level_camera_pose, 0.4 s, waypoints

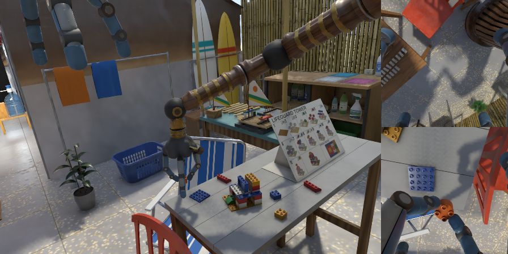R -81 527 910, -1 100 1, -100 -1 -3, 26, tips 0 -23 178, 117 0 176, 0 23 178, -116 0 177. L -202 9 394, 0 100 0, 78 0 63, 195, tips 0 110 179, 110 0 179, 0 -110 179, -110 0 179. Base. Camera 642, -3 33 94, 100 10 0
R480632478499600501400499497026t500500500i500500500m500500500r500500500 L449502348500600500578500563195t500500500i500500500m500500500r500500500 B500500500

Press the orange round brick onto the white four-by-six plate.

R497627475500600500411500545012t500508496i499500500m500488494 L450502348500600500578500563195
